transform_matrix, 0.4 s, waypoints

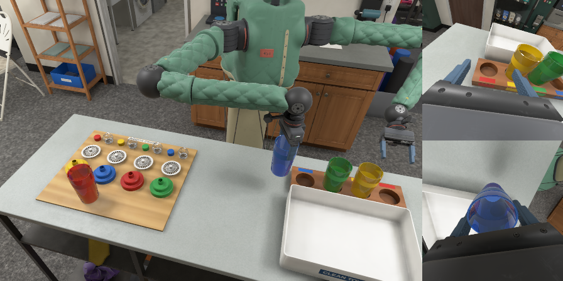R 719 -140 235, -1 0 -100, -100 2 0, 84. L 766 319 152, 85 -39 -34, -42 -91 0, 92. Base. Camera 1441 -554 987, -73 14 -67, 18 98 1
right matrix: -0.024 -1.000 -0.005 0.719 -1.000 0.024 -0.005 -0.140 0.005 0.005 -1.000 0.235; gripper: 0.084
left matrix: 0.310 -0.420 0.853 0.766 -0.143 -0.908 -0.395 0.319 0.940 0.000 -0.341 0.152; gripper: 0.092
base: 0.000 0.000 0.000

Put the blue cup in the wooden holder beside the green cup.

right matrix: -0.012 -1.000 -0.004 0.722 -1.000 0.012 0.001 -0.028 -0.001 0.004 -1.000 0.220; gripper: 0.079
left matrix: 0.309 -0.420 0.853 0.766 -0.143 -0.907 -0.395 0.319 0.940 0.000 -0.341 0.152
